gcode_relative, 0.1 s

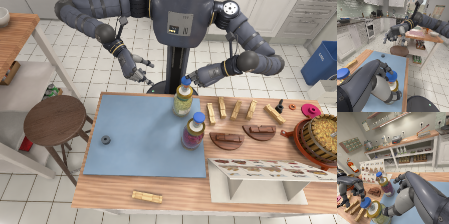R 498 -73 326, -14 81 -57, 99 17 0, 54, tips 15 -1 124, 15 94 126, 6 43 74, -10 41 66, -21 39 59. L 428 100 285, -50 -40 -77, -62 78 0, 35, tips 15 -12 124, 15 -81 125, 6 -43 74, -10 -40 66, -22 -39 60. Base. Camera 999 43 874, -53 -4 -85, -14 99 4

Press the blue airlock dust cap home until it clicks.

T2 G91 G1 X0.1 Y0.0 Z-4.1 A0.0 B0.0 C0.0 S35.7
